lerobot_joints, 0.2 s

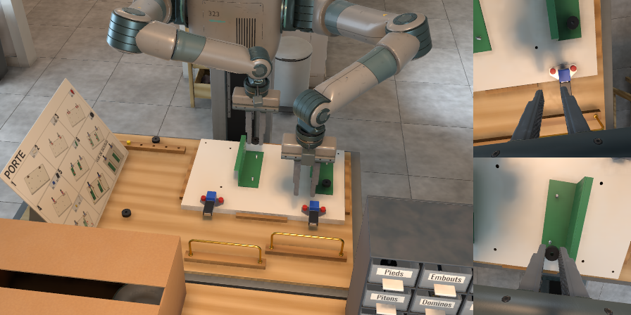R joints 108 0 -104 110 -77 71 105, 429 110 904, -1 -1 -100, 0 -100 1, 23. L joints 111 39 -116 92 -74 77 48, 654 262 929, -1 0 -100, 0 100 0, 30. Torso joints 629. Base. Camera 1726 241 1935, -76 -11 -65, -14 99 -1
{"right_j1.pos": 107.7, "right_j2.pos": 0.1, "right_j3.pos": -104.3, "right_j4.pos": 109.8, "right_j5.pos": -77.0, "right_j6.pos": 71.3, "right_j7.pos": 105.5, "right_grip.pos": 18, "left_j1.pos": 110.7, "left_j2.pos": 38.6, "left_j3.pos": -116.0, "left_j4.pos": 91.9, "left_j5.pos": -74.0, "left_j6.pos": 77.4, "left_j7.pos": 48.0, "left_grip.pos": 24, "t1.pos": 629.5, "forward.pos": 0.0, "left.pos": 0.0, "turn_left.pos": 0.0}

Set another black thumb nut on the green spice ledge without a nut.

{"right_j1.pos": 105.5, "right_j2.pos": -1.2, "right_j3.pos": -106.5, "right_j4.pos": 109.8, "right_j5.pos": -80.5, "right_j6.pos": 69.5, "right_j7.pos": 107.2, "right_grip.pos": 1, "left_j1.pos": 110.8, "left_j2.pos": 38.6, "left_j3.pos": -116.0, "left_j4.pos": 92.1, "left_j5.pos": -74.0, "left_j6.pos": 77.3, "left_j7.pos": 48.0, "left_grip.pos": 24, "t1.pos": 629.5, "forward.pos": 0.0, "left.pos": 0.0, "turn_left.pos": 0.0}
